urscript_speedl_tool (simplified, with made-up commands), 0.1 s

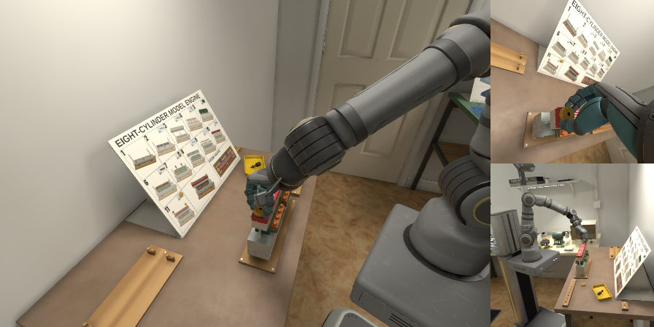R 28 350 370, 1 100 -1, -50 2 86, 21, tips 12 23 104, 20 56 105, 6 56 105. Base. Camera 521, -1 54 84, 100 1 0

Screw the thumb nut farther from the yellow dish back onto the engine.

speedl(in_tool([0.002, -0.004, -0.002, 0.01, 0.00, 2.20]), a=5)
rq_move(236)
set_thumb([0.000, 0.000, 0.000])
set_index([0.000, 0.000, 0.000])
set_middle([0.000, 0.000, 0.000])
set_base([0.000, 0.000, 0.00])
